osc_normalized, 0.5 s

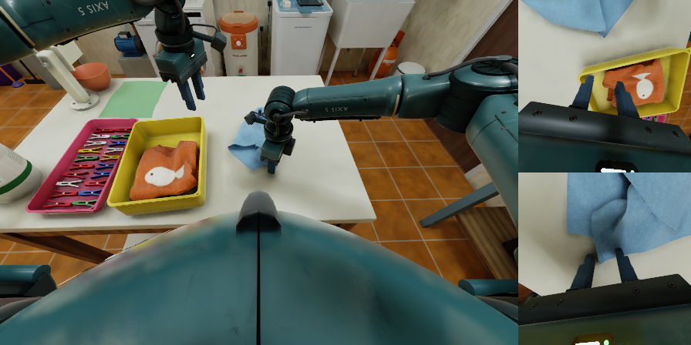R 454 -46 895, 2 0 -100, 92 -39 2, 36. L 530 158 1062, -1 -1 -100, -94 33 0, 36. Base. Head 0 55. Camera 101 0 1355, 57 0 -82, 0 -100 0

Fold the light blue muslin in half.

[0.003, 0.000, -0.033, -0.002, -0.005, -0.001, 1.00, 0.000, 0.000, 0.000, 0.000, 0.000, 0.000, 0.34, 0.000, 0.000, 0.000, 0.000, 0.000]
